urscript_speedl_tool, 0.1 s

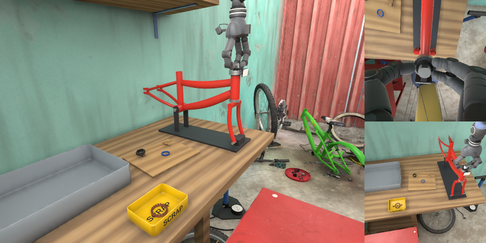R 204 67 834, -1 100 2, 64 -1 77, 32, tips 0 -31 159, 15 22 160, -15 26 161. Base. Camera 1169, -1 32 95, 100 4 0

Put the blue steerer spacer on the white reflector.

speedl(in_tool([0.000, 0.000, 0.000, 0.00, 0.00, 0.00]), a=5)
rq_move(176)
set_thumb([0.000, 0.000, 0.000])
set_index([0.000, 0.017, 0.000])
set_middle([0.000, 0.013, 0.000])
set_base([0.000, 0.000, 0.00])
